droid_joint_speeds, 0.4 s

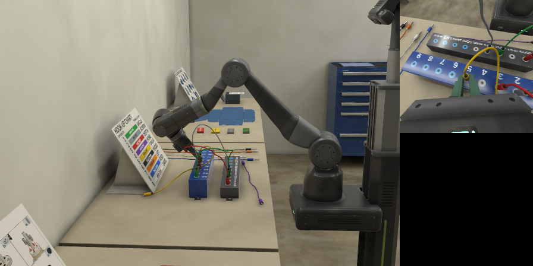R joints 6 55 63 -16 99 158, 543 -170 902, -61 -21 -76, -33 94 0, 13. Torso joints 407. Base. Camera 369 1689 1487, 9 -96 -25, -100 -8 -2

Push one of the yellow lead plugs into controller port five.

[0.00, 0.04, 0.01, 0.00, -0.04, 0.01, 1.00, -0.001, 0.000, 0.000, 0.000]
